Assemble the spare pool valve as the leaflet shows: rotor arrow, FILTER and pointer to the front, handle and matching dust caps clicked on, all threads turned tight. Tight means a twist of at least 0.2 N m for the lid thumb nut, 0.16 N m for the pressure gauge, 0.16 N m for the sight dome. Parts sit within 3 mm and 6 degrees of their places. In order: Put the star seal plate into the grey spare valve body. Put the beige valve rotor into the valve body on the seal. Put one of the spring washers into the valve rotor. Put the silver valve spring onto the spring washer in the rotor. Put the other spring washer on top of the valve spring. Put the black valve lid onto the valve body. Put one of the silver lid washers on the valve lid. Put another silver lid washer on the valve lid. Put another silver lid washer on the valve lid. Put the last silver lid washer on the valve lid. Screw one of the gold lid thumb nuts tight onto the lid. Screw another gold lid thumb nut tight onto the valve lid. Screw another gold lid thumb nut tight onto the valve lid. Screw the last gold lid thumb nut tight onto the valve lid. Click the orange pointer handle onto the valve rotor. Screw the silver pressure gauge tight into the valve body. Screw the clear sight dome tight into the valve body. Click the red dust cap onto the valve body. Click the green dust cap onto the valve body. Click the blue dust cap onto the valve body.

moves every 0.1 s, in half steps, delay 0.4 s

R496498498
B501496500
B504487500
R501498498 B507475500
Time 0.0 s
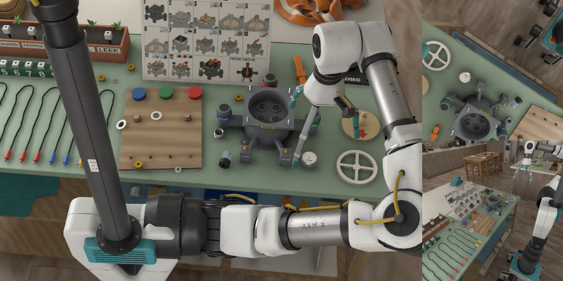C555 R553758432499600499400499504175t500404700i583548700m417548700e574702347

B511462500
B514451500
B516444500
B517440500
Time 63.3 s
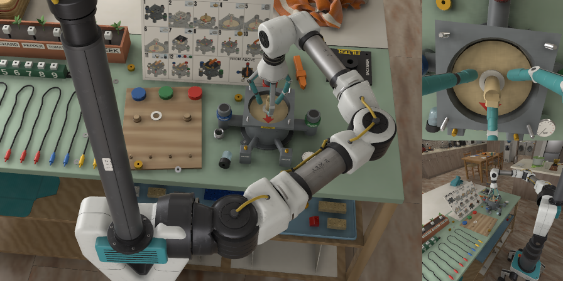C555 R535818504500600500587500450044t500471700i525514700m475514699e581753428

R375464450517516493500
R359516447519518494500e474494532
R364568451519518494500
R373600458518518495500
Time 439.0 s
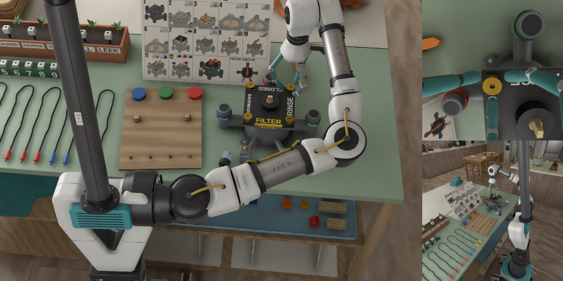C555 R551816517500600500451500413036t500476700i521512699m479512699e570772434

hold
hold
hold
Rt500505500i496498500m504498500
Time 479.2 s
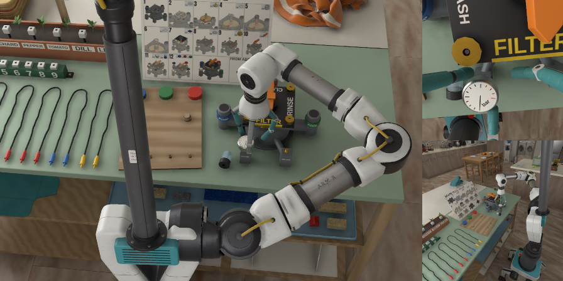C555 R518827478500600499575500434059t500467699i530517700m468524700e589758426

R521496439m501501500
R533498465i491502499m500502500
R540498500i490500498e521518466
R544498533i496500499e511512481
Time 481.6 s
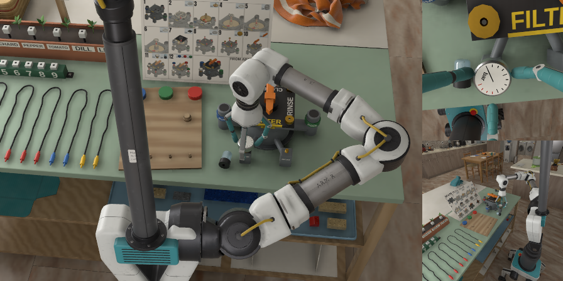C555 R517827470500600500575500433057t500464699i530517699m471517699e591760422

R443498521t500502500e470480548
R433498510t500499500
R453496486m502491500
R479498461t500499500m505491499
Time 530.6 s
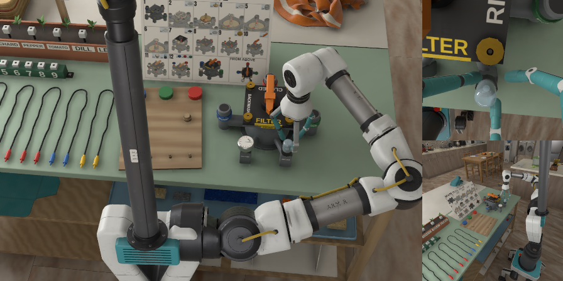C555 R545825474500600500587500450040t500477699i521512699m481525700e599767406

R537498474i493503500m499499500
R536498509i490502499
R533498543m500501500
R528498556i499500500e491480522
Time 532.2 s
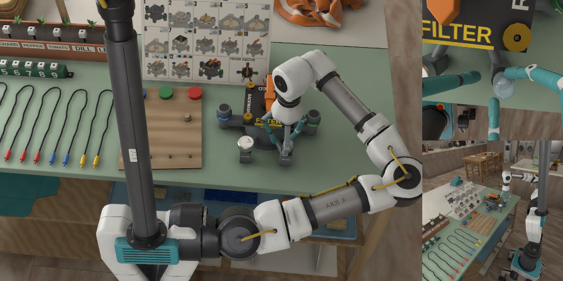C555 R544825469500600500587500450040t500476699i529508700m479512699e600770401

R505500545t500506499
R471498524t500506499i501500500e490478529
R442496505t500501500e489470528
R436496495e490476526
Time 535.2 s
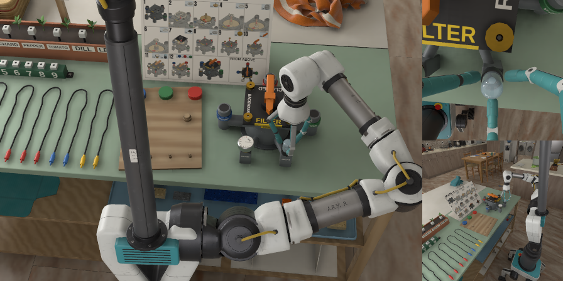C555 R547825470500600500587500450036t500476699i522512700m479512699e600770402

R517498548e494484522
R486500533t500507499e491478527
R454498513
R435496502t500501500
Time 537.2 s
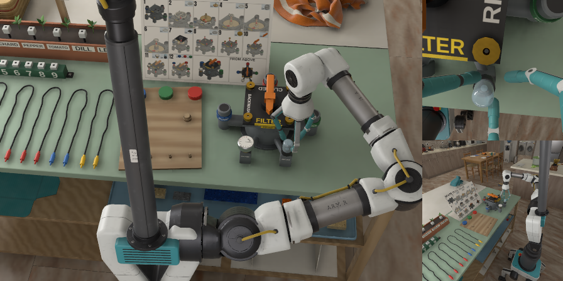C555 R546826474500600499587499450039t500477699i521512699m482524700e599767405

R534498457m501501501
R537498489i491503499
R536498526i491501499m500501500
R533498552i498500500
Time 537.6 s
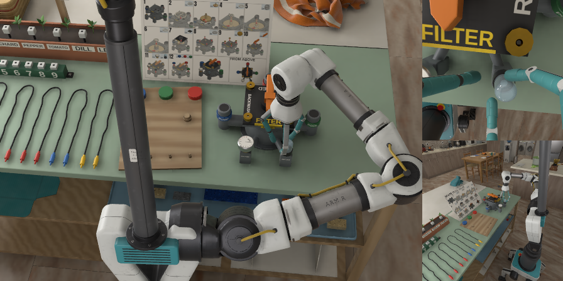C555 R543825470500600500587500450038t500476699i528508700m478510699e600769402

R518500553i500501500
R487500536t500507499
R454498513t500504499e490476529
R435496502t500501500e488470530
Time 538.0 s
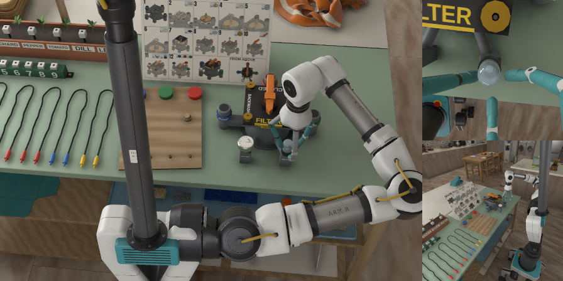C555 R549825469500600500587500451039t500470700i520512699m479512700e601771400

R444496488t500499500
R468496469m496487499
R500496453m502489498
R524498441m501499500
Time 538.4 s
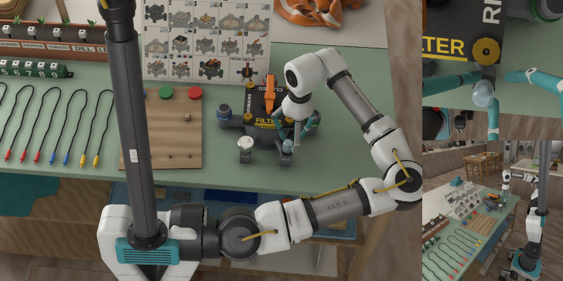C555 R548826475500600499587499450037t500477699i521513699m481520700e599767405

R535498455
R538498490i492503499
R536498526i491501499m500501500
R533498552i498500500
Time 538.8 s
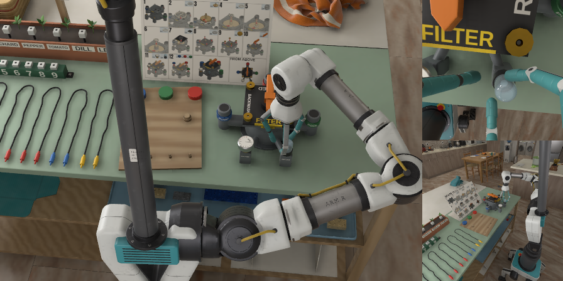C555 R543825470500600500587500450039t500476699i527508700m478510699e600769402

R517498553
R488500534t500507499i501500500
R458498513i501500500
R444496497t500501500
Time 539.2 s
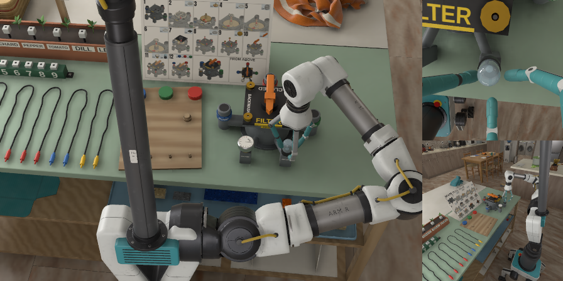C555 R549825469500600500587500451039t500470700i520512699m479512699e601771400

R460496487t500499500
R488496479m500493500
R512496479m502491499
R517498484m501497500
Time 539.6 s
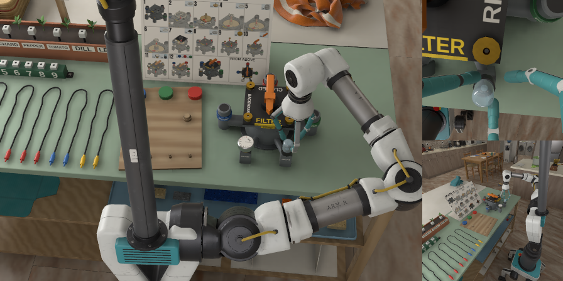C555 R548825474500600499587499450037t500477699i521512699m481519700e599768405

Rm499499500
hold
Rm500501500
hold
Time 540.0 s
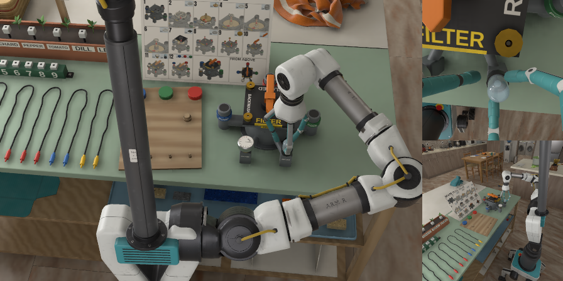C555 R546825472500600500587500450036t500475699i521512699m479511699e600770403

R498498495
R497496479
R500496464
R510496476
R521496502e503506484
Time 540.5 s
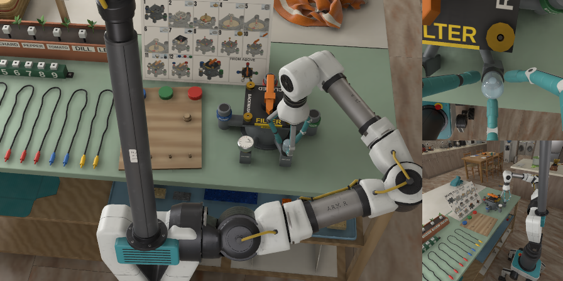C555 R546825471500600500587500450036t500475699i521512699m479512700e600770403

R528498534e498492504
R527498549
R504498542t500506499
R471498524t500507499
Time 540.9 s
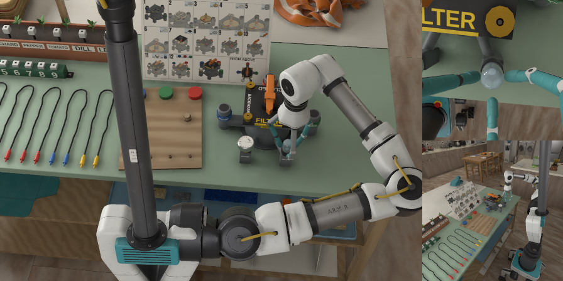C555 R548825468500600500587500450038t500473700i521512699m479512700e601772400

R442496505t500502500
R435496497t500499500
R455496478m499494500
R485496462t500499500m501490499
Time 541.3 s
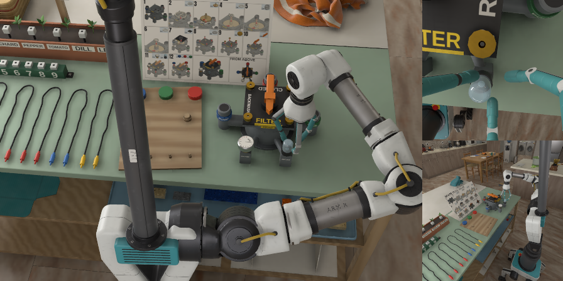C555 R550825474500600499587500450036t500476699i521512699m479512700e600769403

R515498445m501494499
R532498444m499497500
R535498473i494503499m499499500
R536498509i489502499
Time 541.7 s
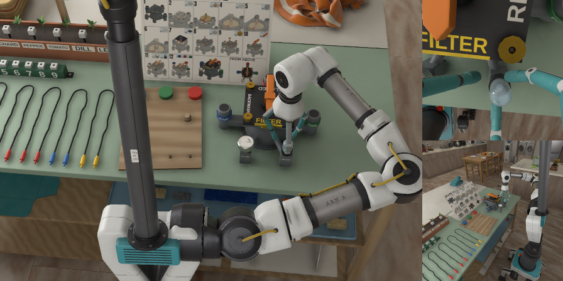C555 R542825473501600500587499450037t500475699i521512699m479515700e599767406

R533498543i496501500
R529500554i499501500e493482519
R505500545t500506499
R471498524t500506499
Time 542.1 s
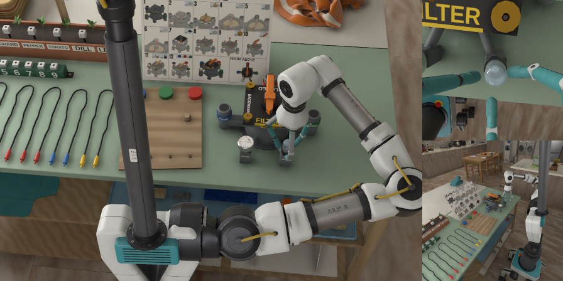C555 R548825467500600500587500451037t500474700i522511699m479512699e601772399

R441496507t500501500
R435496497
R457496479t500499500m499494500
R484496459m499487500
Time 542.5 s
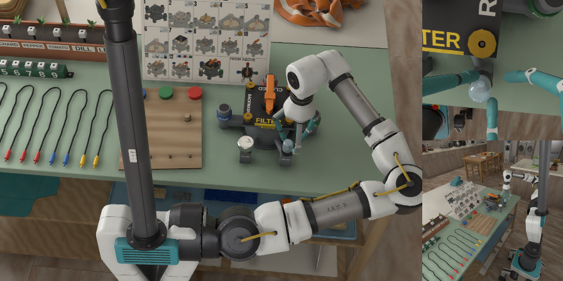C555 R550825474500600499587500450036t500476699i521512699m479514700e600768403

R514496444m501492499
R530498443m499497500
R535498473i494503500
R536500509i489502499m500502500
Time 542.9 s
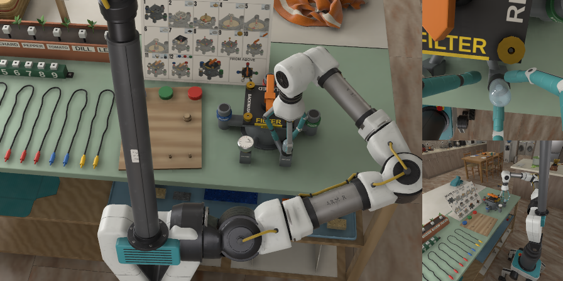C555 R542825473501600500587499450037t500476699i521512699m479515700e599767406

R534498543i496500499
R529500554i499501500
R505500545t500506499
R471498524t500506499e490478529
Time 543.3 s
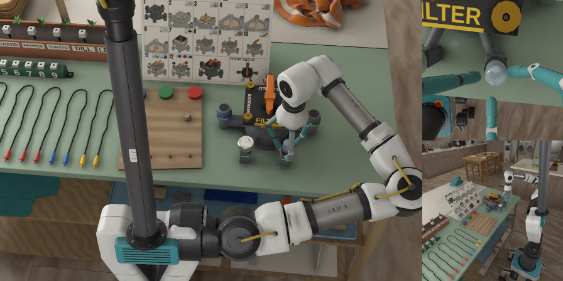C555 R547825467500600500587500451037t500476699i523512700m479511700e601772399

R441496507t500502500e490474531
R433496496t500499500e490474526
R455496478t500499500m499494500e499494502
R484496459m501488499
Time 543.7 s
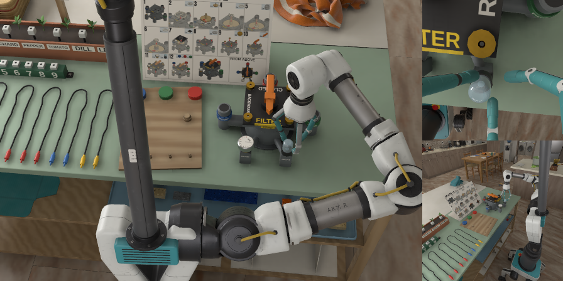C555 R550826474500600499587500450036t500476699i521512700m479514699e600769403

R515496445m501494499
R532498444m499497500
R537498474i494503499m499499500
R539498508i489502498
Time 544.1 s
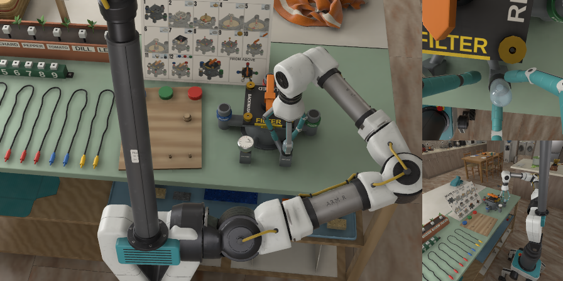C555 R542825472501600500587499450037t500476699i523512700m480514699e599766406

R535498542i495501499
R527498553i499501500
R502500546t500506499
R471498524t500507499
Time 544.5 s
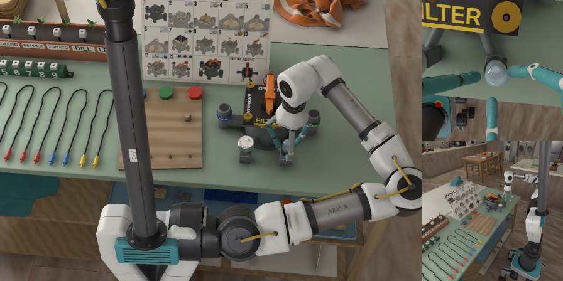C555 R547825467500600500587500451036t500476699i523511700m479512699e601772399

R449496504t500502500e490476524
R449496491t500499500
R473496482m498494500
R500496478t500499500m500491500
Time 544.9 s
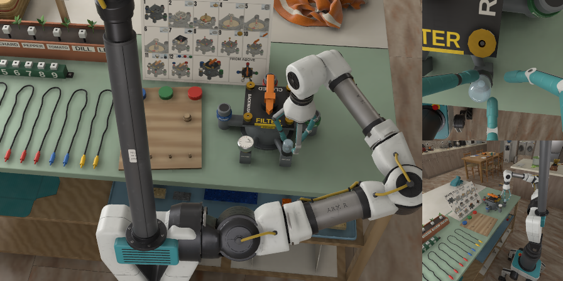C555 R550825474500600499587500450035t500476699i521512699m479512699e600769403

R516498481m501493499
Rm500497500
Rm500499500
Rm500502500
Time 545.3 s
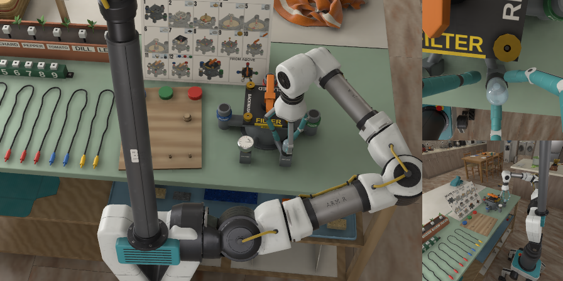C555 R544825473500600500587499450037t500475699i521512699m478515700e599767405

hold
Rm500501500
R497496488
R498496468
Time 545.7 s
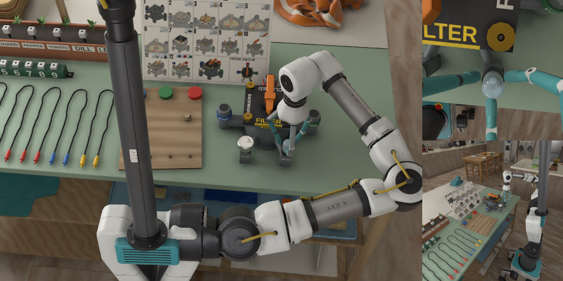C555 R546825471500600500587500450036t500476699i521512699m479512699e600769403

R505496467
R517496488
R526498519
R532498544
R518498546
